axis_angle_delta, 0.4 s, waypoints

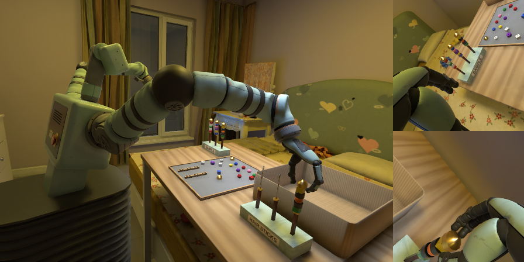R 389 -686 970, 0 0 -100, -14 -99 0, 32, tips 12 17 104, 18 62 106, 3 61 105. L 529 241 1078, 0 0 -100, -77 64 0, 81, tips 13 10 103, 18 -89 104, 3 -90 105. Base. Camera -140 -858 1209, 66 71 -23, 74 -67 5

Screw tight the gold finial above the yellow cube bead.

right position: 0.1 -0.1 0.0; rotation: 0.00 -0.07 1.00 5.9; gripper: 3.2; thumb: -0.1 -0.1 0.0; index: 0.0 0.0 0.0; middle: 0.0 0.0 0.0
left position: 0.1 -0.1 0.0
base: 0.0 0.0 0.0
